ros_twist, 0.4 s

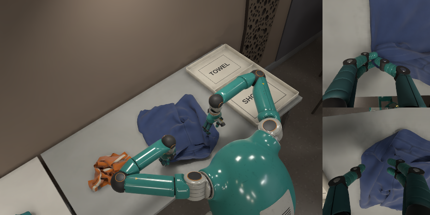R 353 -111 916, 1 1 -100, 0 100 1, 49, tips 0 -34 146, 12 33 147, -12 33 147. L 371 190 848, 14 -2 -99, 0 -100 2, 0, tips 0 3 142, 12 -5 145, -12 -7 145. Base. Camera -383 630 2367, 55 -32 -77, -57 -82 -7

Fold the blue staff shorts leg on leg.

right_twist: {linear: {x: -0.005, y: -0.030, z: 0.002}, angular: {x: 0.00, y: 0.02, z: 0.00}}
right_gripper: {position: 0.050}
right_thumb: {thumb_x: 0.000, thumb_y: 0.000, thumb_z: 0.000}
right_index: {index_x: 0.000, index_y: 0.000, index_z: 0.000}
right_middle: {middle_x: 0.000, middle_y: 0.000, middle_z: 0.000}
left_twist: {linear: {x: 0.000, y: 0.000, z: 0.000}, angular: {x: 0.00, y: 0.00, z: 0.00}}
left_gripper: {position: 0.000}
left_thumb: {thumb_x: 0.000, thumb_y: 0.000, thumb_z: 0.000}
left_index: {index_x: 0.000, index_y: 0.000, index_z: 0.000}
left_middle: {middle_x: 0.000, middle_y: 0.000, middle_z: 0.000}
cmd_vel: {linear: {x: 0.000, y: 0.000}, angular: {z: 0.000}}
